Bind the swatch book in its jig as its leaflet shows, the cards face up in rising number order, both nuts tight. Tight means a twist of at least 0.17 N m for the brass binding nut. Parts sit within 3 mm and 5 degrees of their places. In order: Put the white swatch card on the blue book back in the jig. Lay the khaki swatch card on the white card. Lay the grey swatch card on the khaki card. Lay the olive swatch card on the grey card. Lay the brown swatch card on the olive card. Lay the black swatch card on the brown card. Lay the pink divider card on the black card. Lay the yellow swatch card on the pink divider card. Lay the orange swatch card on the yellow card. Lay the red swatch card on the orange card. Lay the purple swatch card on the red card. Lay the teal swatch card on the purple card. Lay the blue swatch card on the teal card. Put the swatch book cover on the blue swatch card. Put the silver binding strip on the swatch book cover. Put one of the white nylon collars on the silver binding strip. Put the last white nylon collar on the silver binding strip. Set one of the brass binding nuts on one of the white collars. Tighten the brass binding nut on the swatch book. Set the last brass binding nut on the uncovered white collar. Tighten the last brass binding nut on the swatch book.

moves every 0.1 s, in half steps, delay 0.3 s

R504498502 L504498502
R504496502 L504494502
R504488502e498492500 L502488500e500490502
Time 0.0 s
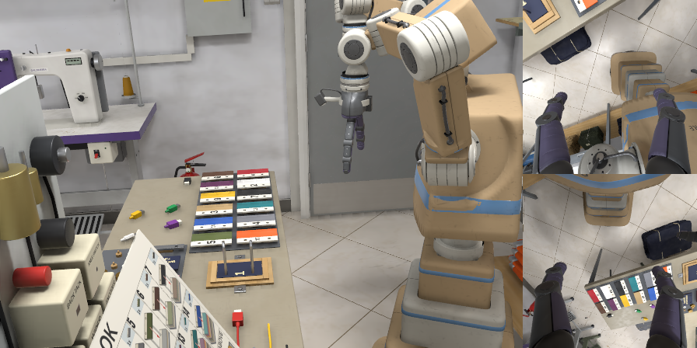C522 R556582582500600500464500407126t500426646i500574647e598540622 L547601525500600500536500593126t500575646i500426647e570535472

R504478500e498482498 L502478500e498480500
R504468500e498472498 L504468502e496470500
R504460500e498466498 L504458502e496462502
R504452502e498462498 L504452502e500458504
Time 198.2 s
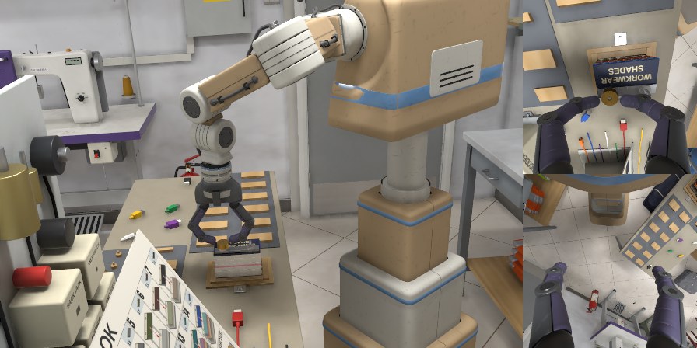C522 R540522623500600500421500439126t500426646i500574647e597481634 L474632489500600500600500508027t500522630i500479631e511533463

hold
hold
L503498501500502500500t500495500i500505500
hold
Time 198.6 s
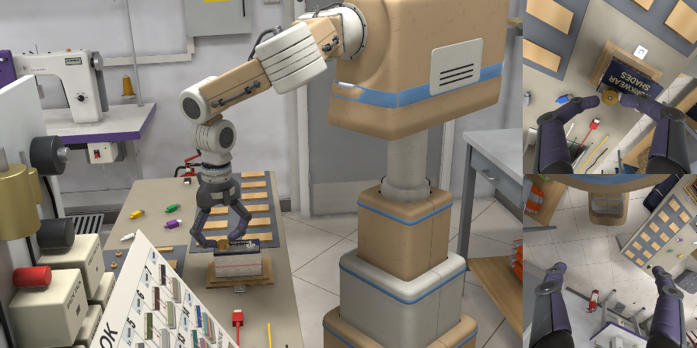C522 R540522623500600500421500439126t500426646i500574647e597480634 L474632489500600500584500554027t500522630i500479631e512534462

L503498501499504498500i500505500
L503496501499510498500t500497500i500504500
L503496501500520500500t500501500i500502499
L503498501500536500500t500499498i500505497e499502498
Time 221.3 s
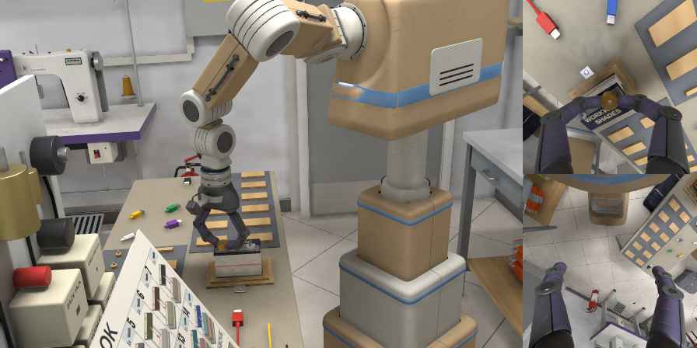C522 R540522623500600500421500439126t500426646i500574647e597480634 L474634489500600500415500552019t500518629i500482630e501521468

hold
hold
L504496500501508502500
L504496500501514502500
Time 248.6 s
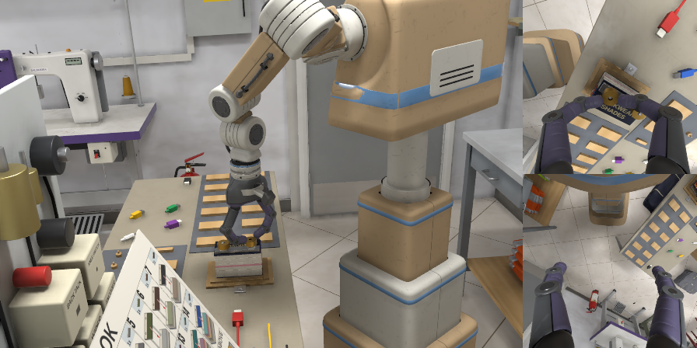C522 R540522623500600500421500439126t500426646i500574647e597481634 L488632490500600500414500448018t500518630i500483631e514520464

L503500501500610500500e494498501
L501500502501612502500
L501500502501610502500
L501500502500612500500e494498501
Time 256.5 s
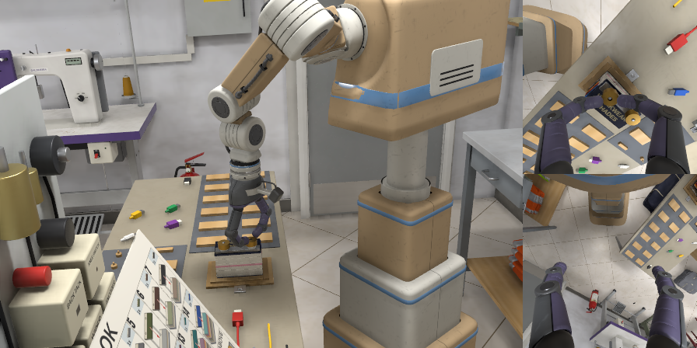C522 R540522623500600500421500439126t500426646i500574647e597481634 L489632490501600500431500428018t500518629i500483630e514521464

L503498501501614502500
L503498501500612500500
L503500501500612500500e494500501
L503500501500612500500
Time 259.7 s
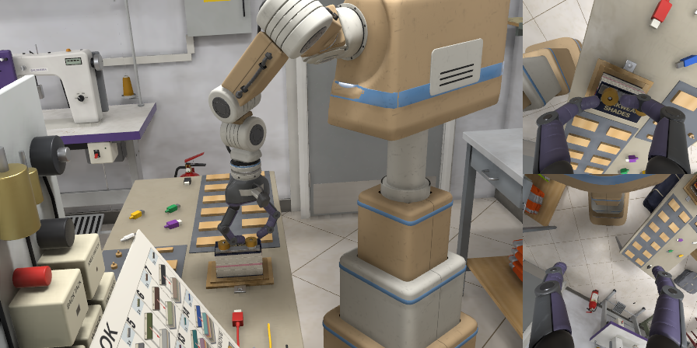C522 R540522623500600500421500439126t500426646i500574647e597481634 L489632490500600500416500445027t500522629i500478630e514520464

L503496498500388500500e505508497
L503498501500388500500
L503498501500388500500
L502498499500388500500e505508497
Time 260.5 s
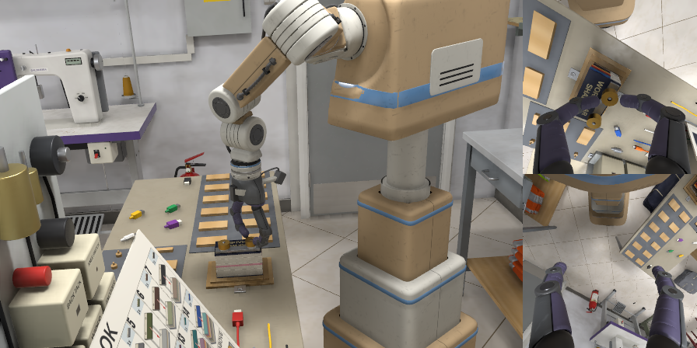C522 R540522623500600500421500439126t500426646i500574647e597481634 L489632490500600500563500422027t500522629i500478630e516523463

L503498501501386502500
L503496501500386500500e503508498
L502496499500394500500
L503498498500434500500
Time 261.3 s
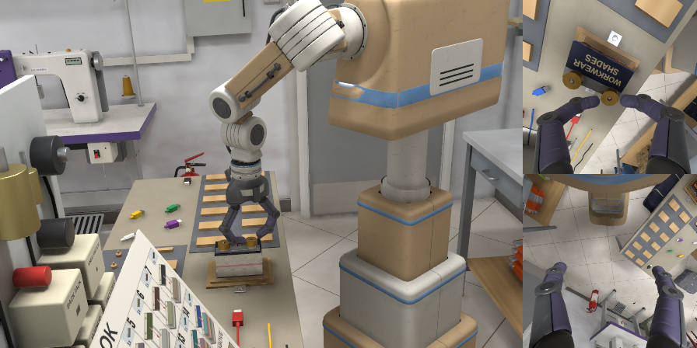C522 R540522623500600500421500439126t500426646i500574647e597481634 L489632490500600500584500554027t500522629i500478630e518525462

hold
L500496500500502500500
L500496500500504500500t500498500i500504500
L503498501500508500500t500501500i500501500
L503498501500520500500t500499499i500505498
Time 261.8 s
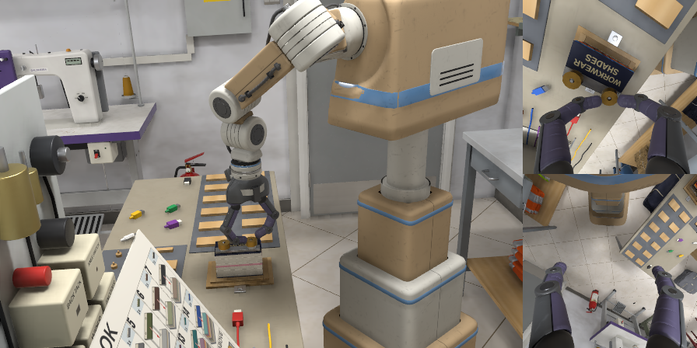C522 R540522623500600500421500439126t500426646i500574647e597481634 L489632490500600500585500553019t500518629i500482630e518525462

L503498501500536500500t500497498i500508496
L503498501501566502500t500498498i500507496e500498500
L504498500500596500500t500495498i500508496
L504496500500610500500i500509496e498500501
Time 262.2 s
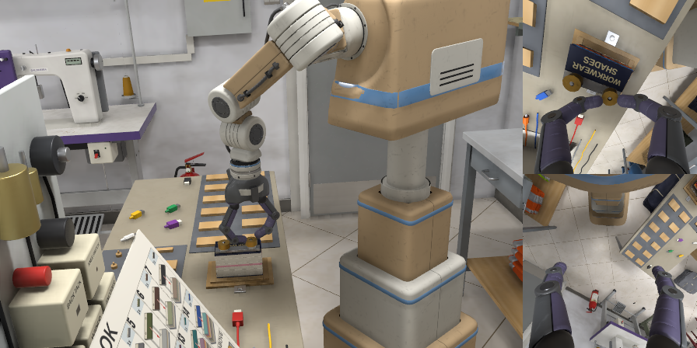C522 R540522623500600500421500439126t500426646i500574647e597481634 L488632490500600500590500544019t500518630i500483631e518525462

L504496500500614500500t500494498
L502496499500614500500i500510496
L502498499500614500500t500494497
L502498499501610502500e497500502
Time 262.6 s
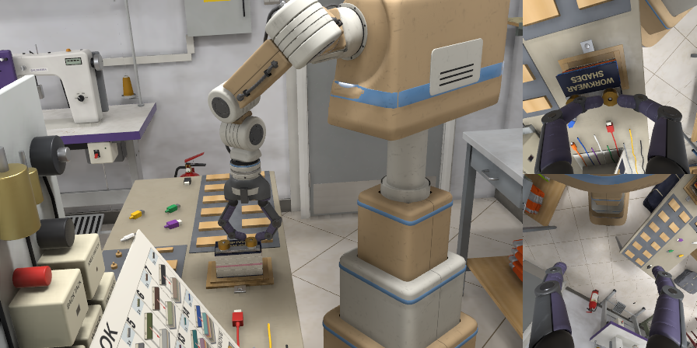C522 R540522623500600500421500439126t500426646i500574647e597480634 L488632490500600500597500476018t500518630i500484630e517524462

L503498501501612502500
L503498501500612500500
L503498501500616500500e490496503
L503498501500614500500
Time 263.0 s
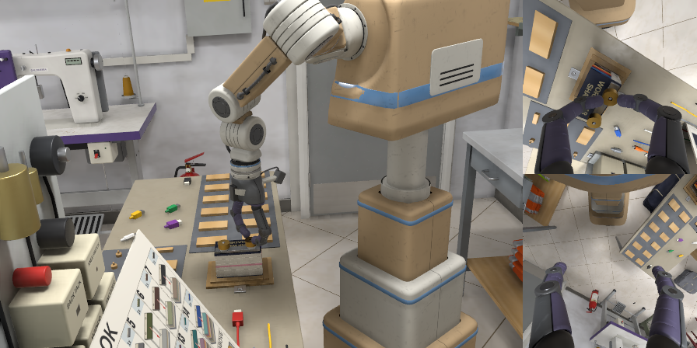C522 R540522623500600500421500439126t500426646i500574647e597481634 L489632490500600500548500412018t500518630i500484631e516523463

L501498502500612500500
L501498502500612500500e492498502
L501498502501612502500
L501498502501614502500
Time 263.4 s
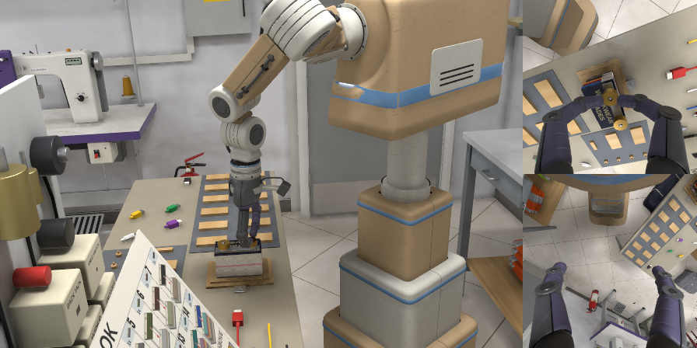C522 R540522623500600500421500439126t500426646i500574647e597481634 L489632490501600500466500406017t500518630i500484631e515521463

L501498502498614501500e491498501
L501498502498610501500
L501498502500610500500
L503498501500614500500e495498503
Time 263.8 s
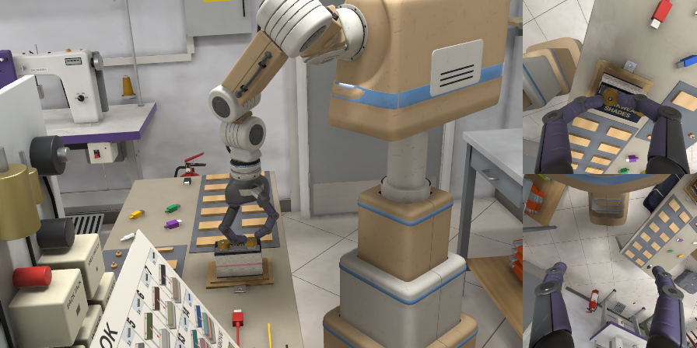C522 R540522623500600500421500439126t500426646i500574647e597481634 L489632490500600500407501463018t500518630i500484631e513520464

L503498501500614500500
L503498501500612500500
L504498502500614500500e494498501
L504498502501614502500
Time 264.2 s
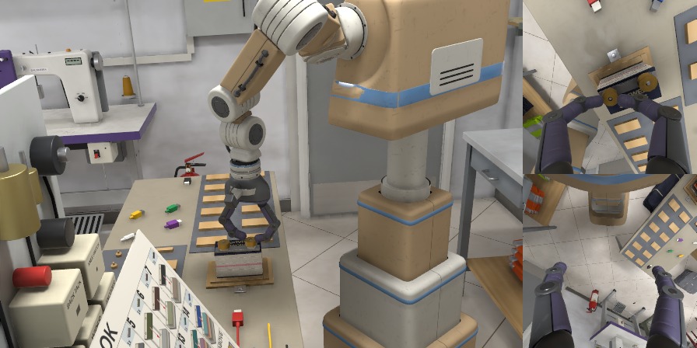C522 R540522623500600500421500439126t500426646i500574647e597480634 L489632490500600499410501543017t500518630i500484631e512519464

L504498502501612502500
L503498501500614500500e495498503
L503498501500604500500
L504498500500568500500
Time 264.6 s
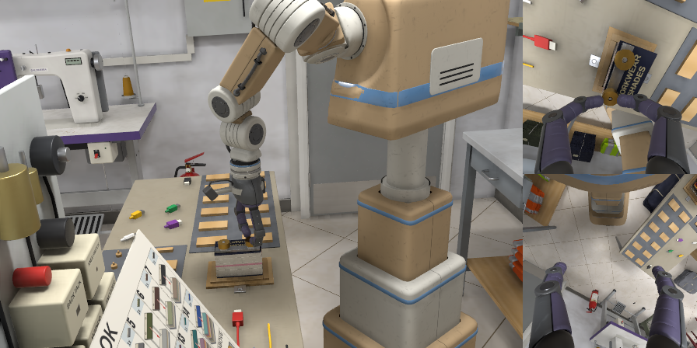C522 R540522623500600500421500439126t500426646i500574647e597480634 L488632490500600500472500596017t500518630i500484631e511518465

hold
hold
hold
L503498501500496500500t500497498i500505498
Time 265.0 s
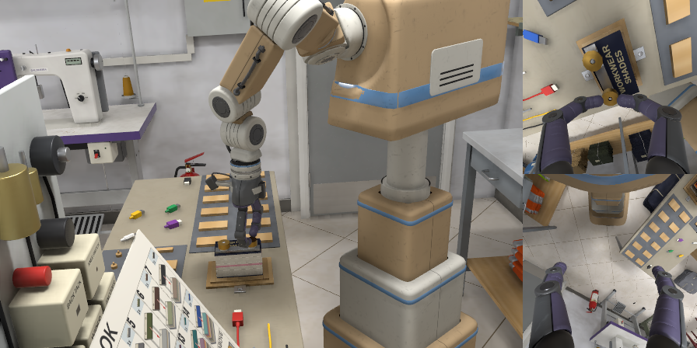C522 R540522623500600500421500439126t500426646i500574647e597481634 L488632490500600500532501595017t500518630i500484631e510517466

L503498501500490500500t500499500i500501500
L503498501500480500500t500502500i500498500
L504498500500466500500t500505500i500496500
L504498500500434500500i500496500e504508495
L503498501500404500500i500496500
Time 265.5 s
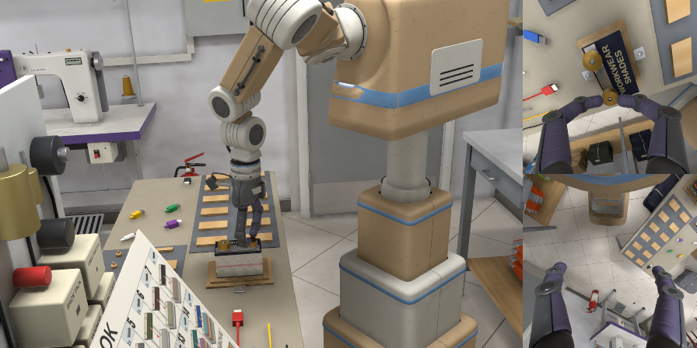C522 R540522623500600500421500439126t500426646i500574647e597481634 L488632490500600500529501596018t500518630i500483631e510517466

L502498499500388500500
L502498499500390500500e507508496
L503496501500388500500
L504496500500386500500
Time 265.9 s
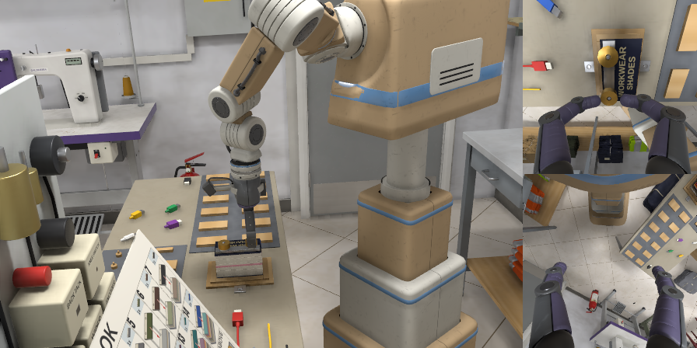C522 R540522623500600500421500439126t500426646i500574647e597480634 L489632490500600500483500598026t500522630i500479631e511518465

L504496500500388500500e505506497
L502498499500386500500
L502498499500390500500
L503498501500388500500e503508498
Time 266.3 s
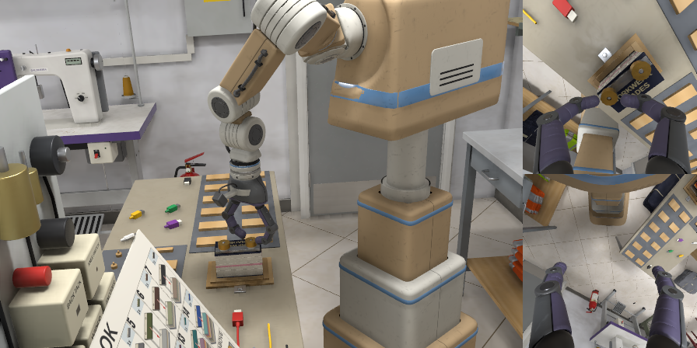C522 R540522623500600500421500439126t500426646i500574647e597481634 L489632490501600500416500554028t500523630i500478631e512518465

L503496501500386500500
L503496501500388500500e505510497
L504496500500388500500
L503498498500386500500
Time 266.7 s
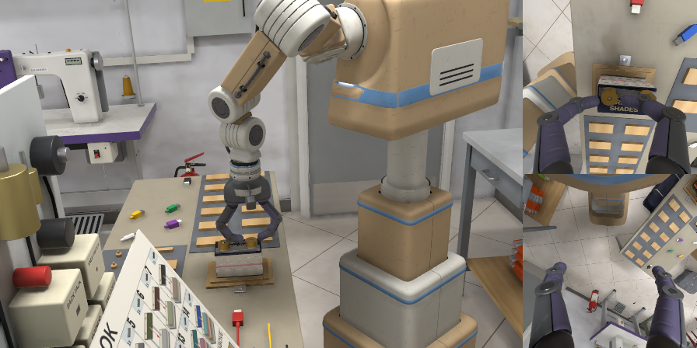C522 R540522623500600500421500439126t500426646i500574647e597481634 L488632490500600500404500473028t500523630i500478631e513520464

L502498499500388500500e503510498
L501498502500390500500
L503496501500388500500
L504496500500388500500e505508497
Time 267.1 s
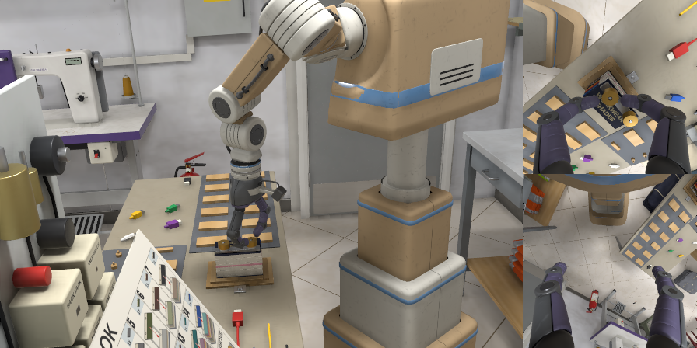C522 R540522623500600500421500439126t500426646i500574647e597480634 L489632490500600500456500410028t500523630i500478631e515521463

L503498498500388500500
L502498499500386500500
L503498501500386500500e505510497
L503496501500386500500
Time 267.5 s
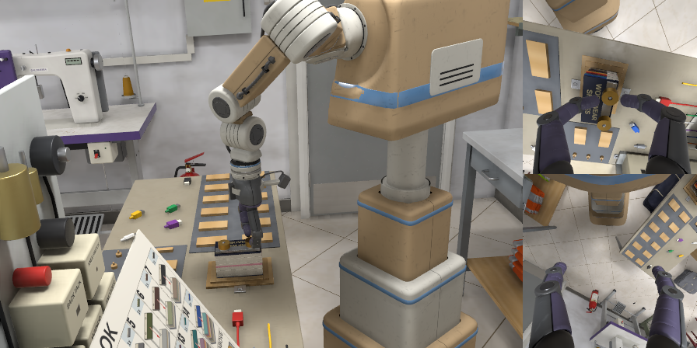C522 R540522623500600500421500439126t500426646i500574647e597480634 L489632490500600500537500407028t500523630i500478631e516522463

L502496499500390500500
L502498499500386500500e507510496
L503498501501386502500
L504496500500394500500
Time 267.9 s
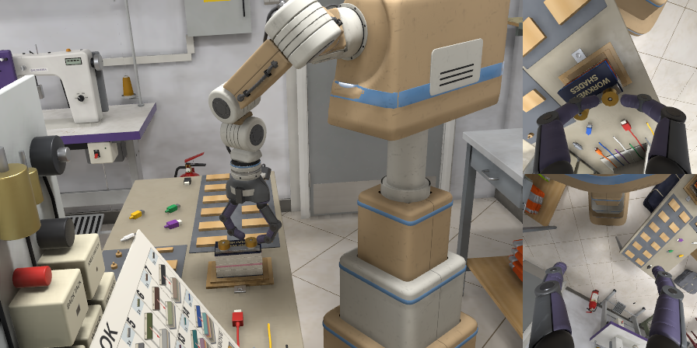C522 R540522623500600500421500439126t500426646i500574647e597481634 L488632490500600500594500465028t500523630i500478631e517524462

L504496500500434500500
L503498501500476500500
hold
hold
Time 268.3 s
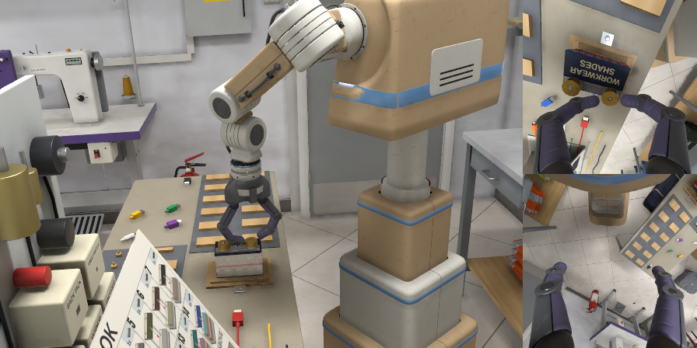C522 R540522623500600500421500439126t500426646i500574647e597481634 L489632490500600500590500545028t500523630i500478631e518525462

Lt500493500i500506499
L502498499500502500500
L502498499500504500500
L502496499501508502500t500501499i500501499
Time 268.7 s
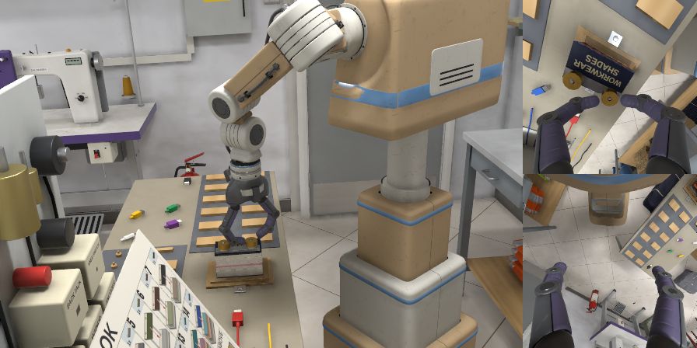C522 R540522623500600500421500439126t500426646i500574647e597481634 L489632490500600500584500554028t500522630i500478631e518525462

L502498499499520503500t500499498i500504498
L503498498498536501500t500496497i500507496
L504498500500568500500i500508496e500502500
L503496501500596500500t500494497i500509496
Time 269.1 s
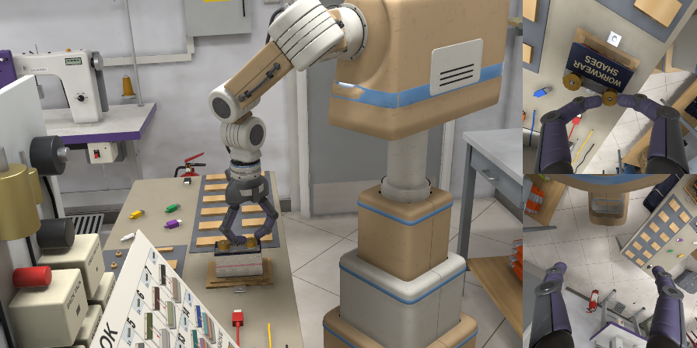C522 R540522623500600500421500439126t500426646i500574647e597481634 L488632490500600500587500550019t500518630i500483630e518525462

L503496501500610500500
L504496500500614500500e492494502
L504498500500612500500
L502498499500614500500t500494497i500509496e494498501
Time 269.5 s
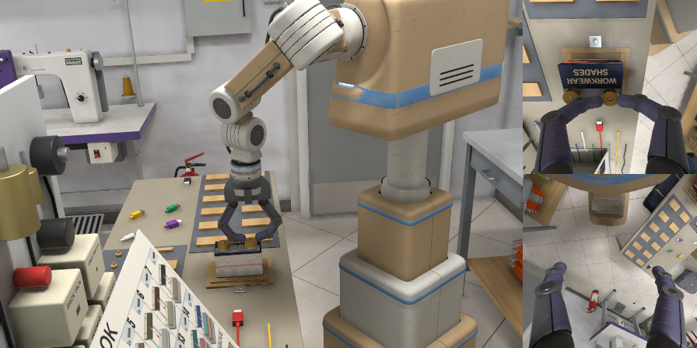C522 R540522623500600500421500439126t500426646i500574647e597481634 L488632490500600500600500496018t500518630i500483630e518525462

L502496499500612500500
L502496499500612500500
L503498501500612500500e492496502
L503498501500612500500
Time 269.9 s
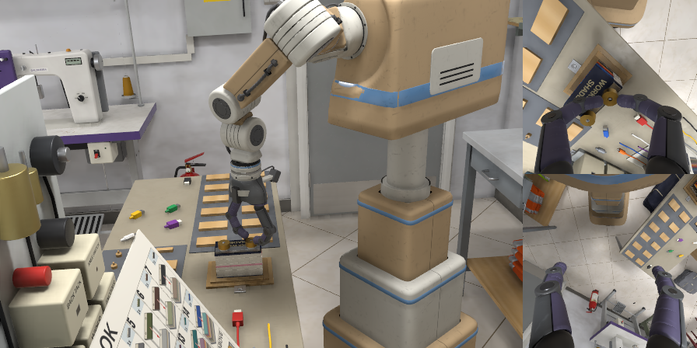C522 R540522623500600500421500439126t500426646i500574647e597480634 L489632490500600500564500423018t500518630i500483630e516523462

L503498501500614500500
L503498501500612500500e494498501
L503498501500612500500
L503498501501614502500
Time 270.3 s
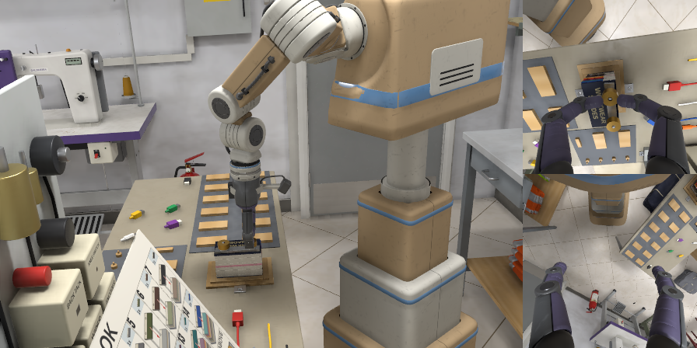C522 R540522623500600500421500439126t500426646i500574647e597480634 L489632490501600500486500401018t500518630i500483630e515522463

L503498501501612502500e493496504
L503498501500612500500
L503498501500614500500e490498503
L503498501500614500500
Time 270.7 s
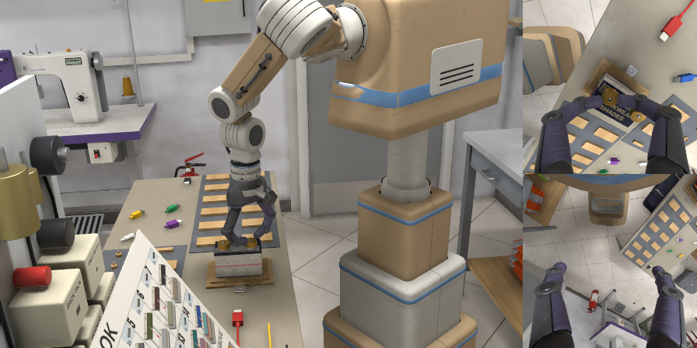C522 R540522623500600500421500439126t500426646i500574647e597480634 L489632489500600500417501444018t500518630i500483630e514520464

L503498501500610500500e494498501
L503498501500610500500
L503498501501612502500
L503498501501614502500e497496502
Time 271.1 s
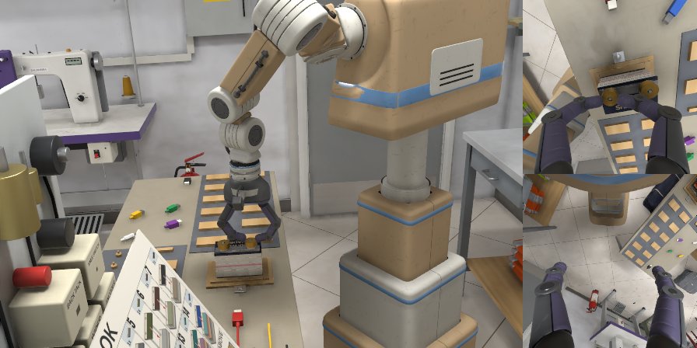C522 R540522623500600500421500439126t500426646i500574647e597480634 L489632489501600500403501524018t500518630i500483630e512519464

L503498501500614500500
L503498501500612500500e494498501
L503498501501612502500
L503498501501604502500
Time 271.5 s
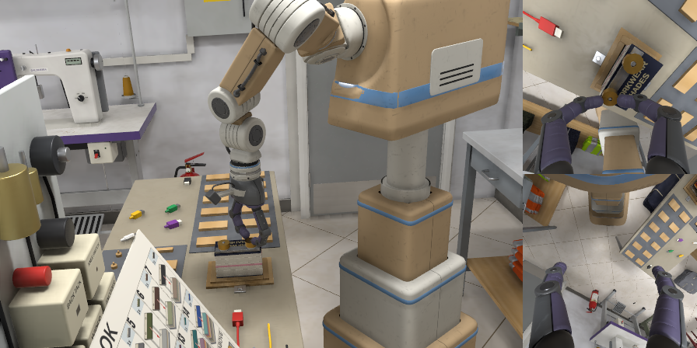C522 R540522623500600500421500439126t500426646i500574647e597481634 L488632490500600500453500588018t500518630i500483630e511518465

L503498501500566500500e498500501
hold
hold
hold
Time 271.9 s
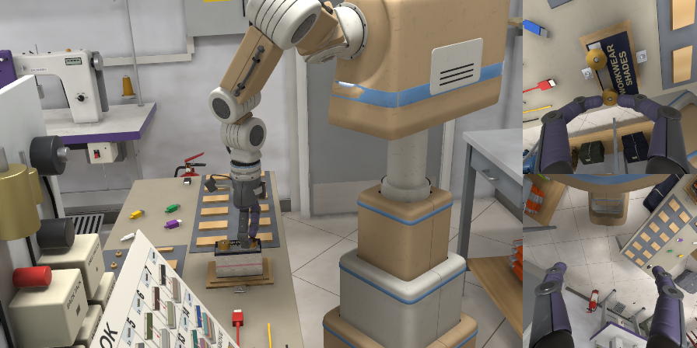C522 R540522623500600500421500439126t500426646i500574647e597480634 L488632490500600500527500596018t500518630i500483630e510517466

L504498500500496500500t500496498i500507497
L504498500500490500500t500498499i500503499
L503498498500480500500t500501500i500499500
L503498498500468500500t500504500i500497500
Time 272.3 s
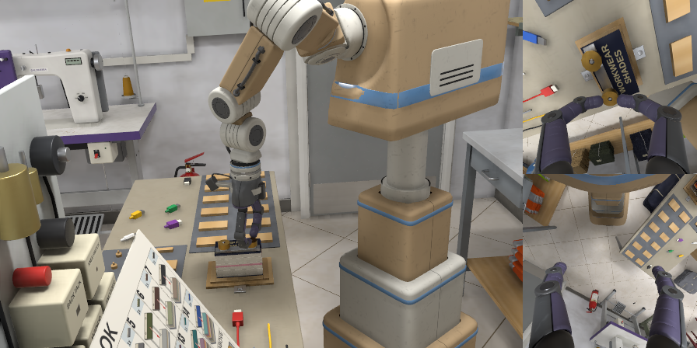C522 R540522623500600500421500439126t500426646i500574647e597481634 L488632490500600500531500595018t500518630i500483630e510517466

L502496499500438500500t500504500i500496500
L503496501500410500500i500496500e502506496
L503498501498398501500
L502498499498394501500
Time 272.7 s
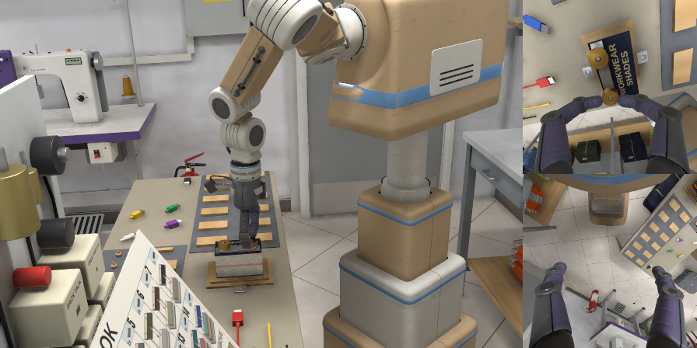C522 R540522623500600500421500439126t500426646i500574647e597481634 L489632490500600500512500599021t500520630i500482630e510517466

L503498501500394500500e505508497
L503496501500394500500
L503496501500394500500
L503496498500394500500e507508496
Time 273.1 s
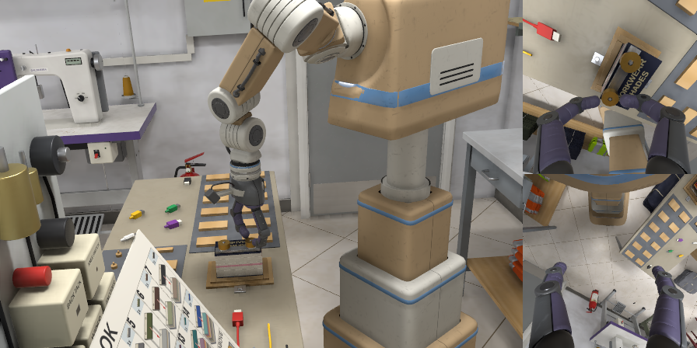C522 R540522623500600500421500439126t500426646i500574647e597480634 L488632490500600499440501580026t500522630i500479630e510518465

L503498498500396500500
L503498501500394500500
L503498501500396500500e503508498
L503496501500396500500
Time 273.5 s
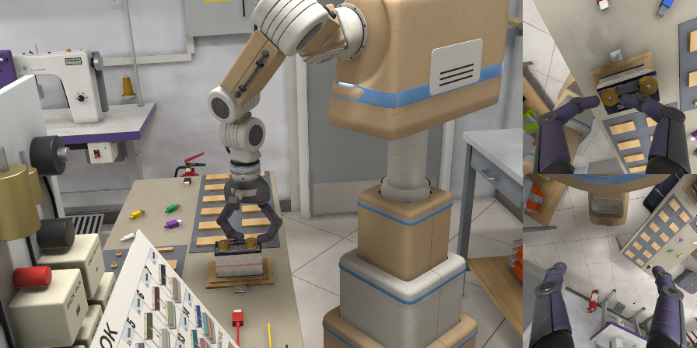C522 R540522623500600500421500439126t500426646i500574647e597481634 L489632490501600500401501514026t500522630i500479630e512519464

L503496501500394500500
L503498501500392500500e505512497
L502498499500394500500
L503496498500392500500
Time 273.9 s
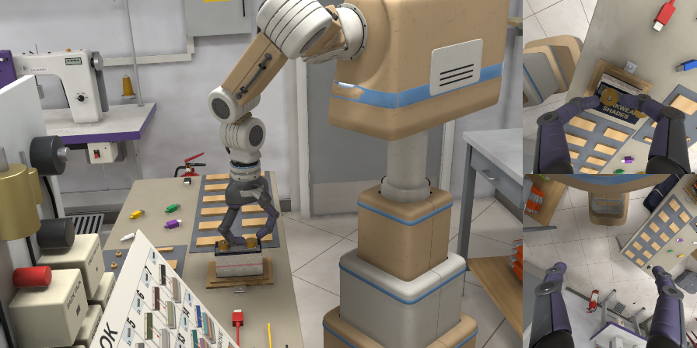C522 R540522623500600500421500439126t500426646i500574647e597481634 L489632490500600500419501441026t500522630i500479630e514520464

L504496500500394500500e505508497
L503498501500396500500
L502498499500396500500
L502498499500392500500e503510498
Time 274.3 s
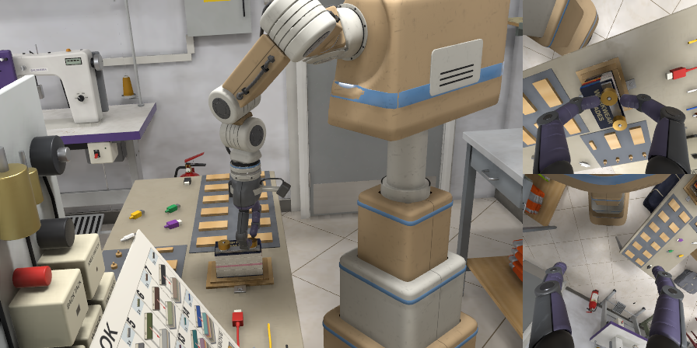C522 R540522623500600500421500439126t500426646i500574647e597481634 L489632490500600500486500401026t500522630i500479630e515521463

L503496501500392500500
L503496501500394500500
L503498501500396500500e505508497
L502498499500400500500
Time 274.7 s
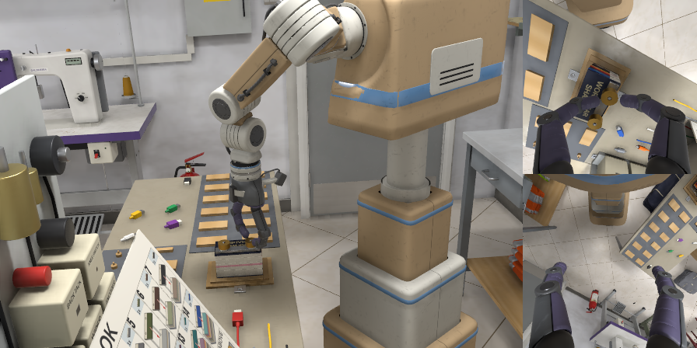C522 R540522623500600500421500439126t500426646i500574647e597480634 L489632490500600500560500420026t500522630i500479630e516523463

L502496499500438500500
L504496500500478500500
L504498500
hold
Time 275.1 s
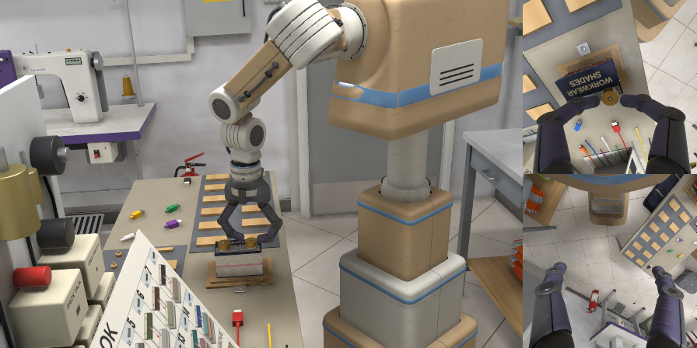C522 R540522623500600500421500439126t500426646i500574647e597480634 L488632490500600500598500480026t500522630i500479630e517524462

Lt500494500i500505500
hold
L501498502501502502500
L501498502501504502500t500501500i500501500
L503498501500508500500t500499498i500503498
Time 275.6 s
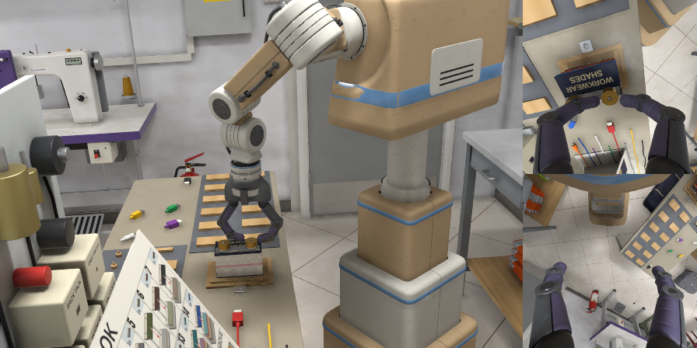C522 R540522623500600500421500439126t500426646i500574647e597480634 L489632490500600500599500484025t500521630i500479630e517524462

L503498501498520501500t500497498i500506497
L502496499498536501500i500505498
L502496499500564500500t500496499i500506498e500500500
L503498501500590500500t500495498i500507497
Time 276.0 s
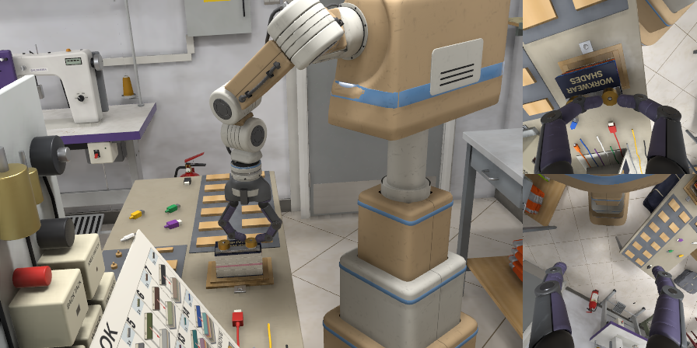C522 R540522623500600500421500439126t500426646i500574647e597480634 L489632490500600501598500480018t500518630i500483630e517524462

L503498501500604500500t500494497i500508496
L503498501500608500500i500509496e494496501
L503498501500604500500
L503498501500606500500
